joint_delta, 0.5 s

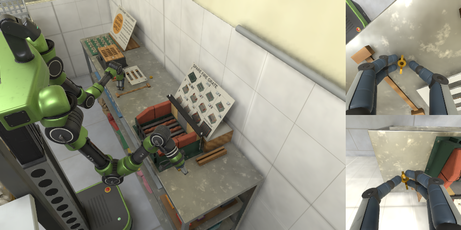R joints 24 13 130 -27 -106 -131, 483 -429 235, 29 3 -96, -11 99 0, 8, tips 0 -12 144, 12 12 146, -12 13 146. L joints 36 18 83 -11 -66 -162, 521 558 11, -3 -4 -100, 61 79 -5, 23, tips 0 20 145, 12 -20 146, -12 -20 146. Torso joints 678. Base. Camera 130 -973 1247, 34 61 -71, 88 -48 1

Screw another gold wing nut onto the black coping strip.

R500500500500500500492t500506498i500497498m500493497 L500499497500503501477t500486496i500512497m500512497 B500500500
